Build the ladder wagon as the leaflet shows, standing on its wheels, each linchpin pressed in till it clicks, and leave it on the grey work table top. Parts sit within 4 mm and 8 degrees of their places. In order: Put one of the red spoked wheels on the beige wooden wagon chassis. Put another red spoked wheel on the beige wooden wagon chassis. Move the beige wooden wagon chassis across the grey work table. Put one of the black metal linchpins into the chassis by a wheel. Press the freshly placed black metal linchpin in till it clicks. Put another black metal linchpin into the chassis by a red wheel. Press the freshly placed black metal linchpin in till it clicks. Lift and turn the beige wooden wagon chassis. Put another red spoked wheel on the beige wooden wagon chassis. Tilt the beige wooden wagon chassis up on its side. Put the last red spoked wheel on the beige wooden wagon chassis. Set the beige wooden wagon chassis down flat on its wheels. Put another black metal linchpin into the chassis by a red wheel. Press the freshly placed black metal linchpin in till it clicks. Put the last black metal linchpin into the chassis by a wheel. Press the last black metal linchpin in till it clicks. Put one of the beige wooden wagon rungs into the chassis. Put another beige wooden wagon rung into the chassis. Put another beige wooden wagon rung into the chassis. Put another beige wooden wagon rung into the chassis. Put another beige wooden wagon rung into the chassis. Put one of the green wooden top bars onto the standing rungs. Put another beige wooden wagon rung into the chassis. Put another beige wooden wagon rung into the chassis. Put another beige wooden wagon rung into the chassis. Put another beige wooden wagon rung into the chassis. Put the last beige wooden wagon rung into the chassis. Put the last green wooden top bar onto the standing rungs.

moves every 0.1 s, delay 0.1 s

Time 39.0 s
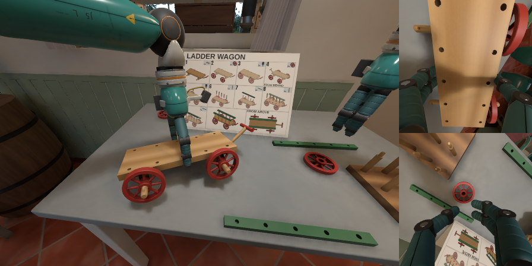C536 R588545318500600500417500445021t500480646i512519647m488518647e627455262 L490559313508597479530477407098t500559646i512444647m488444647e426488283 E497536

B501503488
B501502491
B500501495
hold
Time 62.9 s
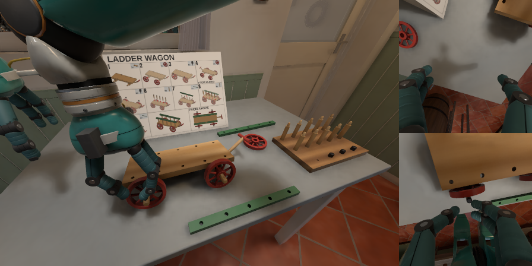C536 R472557283510598483598494521020t500481646i512518646m488517646e538477290 L416545308500600500558500418122t500570645i512431647m488431647e374469248 E497536

hold
hold
R499502500
R498504499
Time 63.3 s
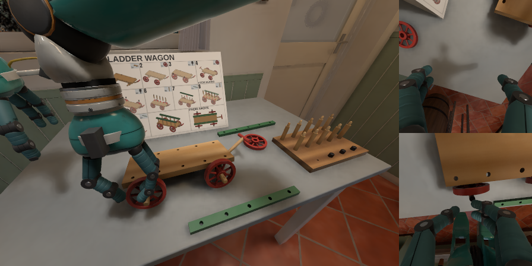C536 R472557283507598481597498526020t500481646i512518646m488518646e540478291 L416545308500600500557500418122t500570645i512431647m488431647e374469248 E497536

R499504499
R501504500
R502504500
R502504499
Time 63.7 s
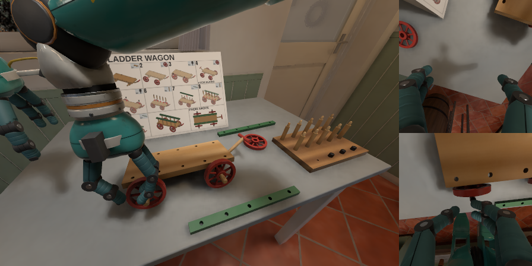C536 R471559282507598481597498526020t500481646i512517646m488518646e540479290 L416545308500600500558500418122t500570645i512431647m488431647e374469248 E497536

R501505499
R501506499i500503502
R501506499
R501507499i500505503
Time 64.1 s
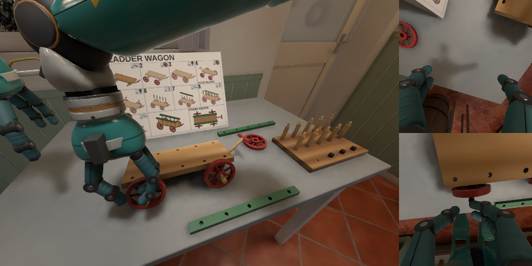C536 R472560282507598482597498526018t500481646i512514644m488518646e540480290 L416545308500600500557500418122t500570645i512431647m488431647e374469248 E497536

R501508498i500506504
R501509498i500508504
Ri500509505
hold
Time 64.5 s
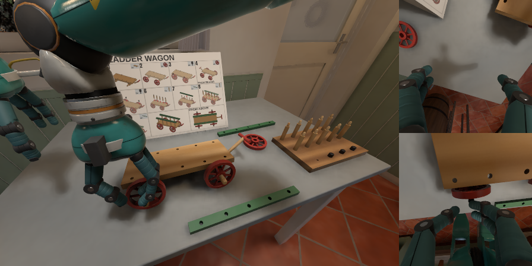C535 R472560282507598482597498526018t500481646i512514644m488518646e539480290 L416545308500600500557500418122t500570645i512431647m488431647e374469249 E497536

Ri500510506
Ri500511506
R501508499500500501500i500512506
R502509496504500502500i500513506
R504509494508500503500i500513506
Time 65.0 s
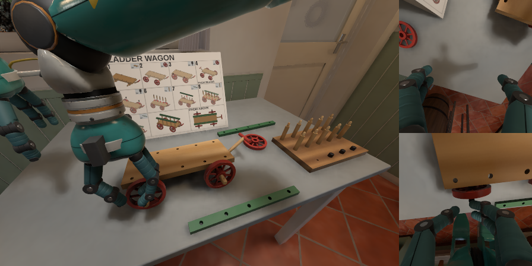C535 R472560282507598482597498526019t500481646i512515645m488518646e540480291 L416545308500600500557500418122t500570645i512431647m488431647e374469249 E497536

R504510492510500504500i500514506
R504510493511500504500i500514506
R505509494510500503500
R506507495508500503500
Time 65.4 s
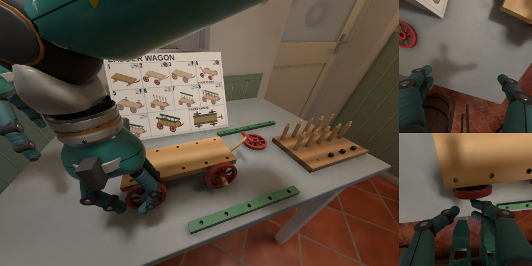C536 R472561279501600498597499526021t500481646i512519648m488518646e542477292 L416545308500600500557500418122t500570645i512431647m488431647e374469249 E497536

R505508495506500503500
R503509495505500502500i500510503
R500509497
R497508498500500500500
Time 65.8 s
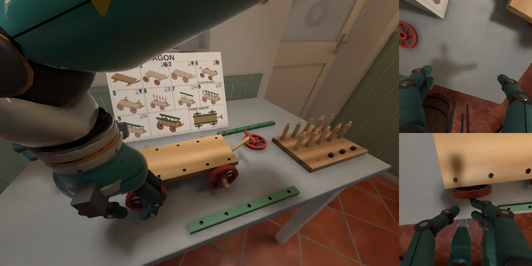C535 R473562277497600509597500526020t500481646i512519648m488518646e542475292 L416545308500600500557500418122t500570645i512431647m488431647e374469248 E497536

R499508501i500510502
R503508502498500500500i500508502
Ri500506502
hold
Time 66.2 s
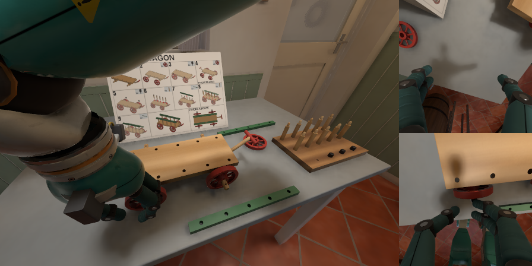C535 R473563277498599510597500526021t500481646i512520647m488518646e541475292 L416545308500600500558500418122t500570645i512431647m488431647e374469249 E497536

Ri500507503
hold
R501506501498500500500i500507503
R500504505493500498500
R499501508488500497500i500506503
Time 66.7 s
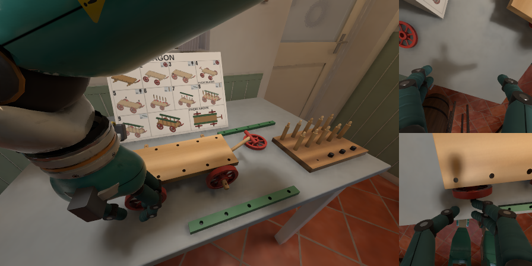C535 R473562277498600508597500526021t500481646i512519647m488518646e541475292 L416545308500600500557500418122t500570645i512431647m488431647e374469249 E497536

R499501509487500497500
R499501508488500497500
R498501508488500496500
R498501507488500497500
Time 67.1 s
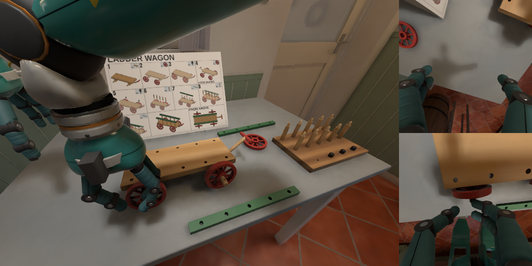C536 R472561281504599490597499526021t500481646i512519647m488518646e541477291 L416545308500600500557500418122t500570645i512431647m488431647e374469248 E497536

R499502504492500498500i500506502
Ri500505502
hold
hold
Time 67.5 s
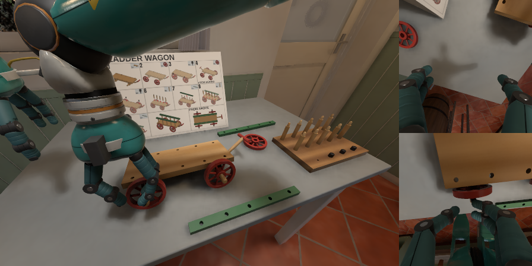C536 R471560282507598482597498526021t500481646i512520647m488518646e539479290 L416545308500600500557500418122t500570645i512431647m488431647e374469248 E497536

R496491499i500504502
R493478499500501500500
R499470502501503500500i500498499
R512472505501504500500i500496498
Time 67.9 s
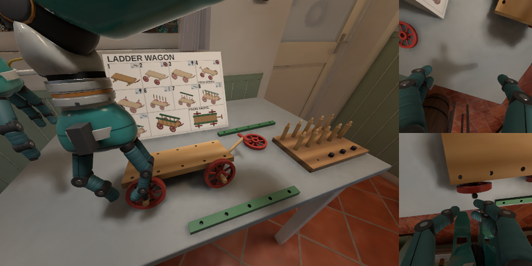C536 R470554282507598482597498525023t500481646i512523649m488518646e538477290 L416545308500600500558500418122t500570645i512431647m488431647e374469248 E497536

R531485510502504500500i500496498
R546498513502505501500i500497499
R552504514501505501500
R552505515501504500500
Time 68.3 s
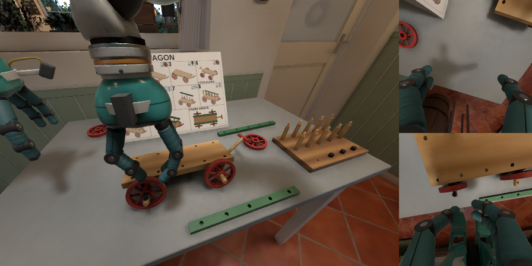C536 R485548287504599485598498518021t500481646i512519647m488518646e552471294 L416545308500600500557500418122t500570645i512431647m488431647e374469248 E497536

R552504515502504499500
R552504514502505499500e547492496
R552504514502505500500e546492492
R552505515502504500500
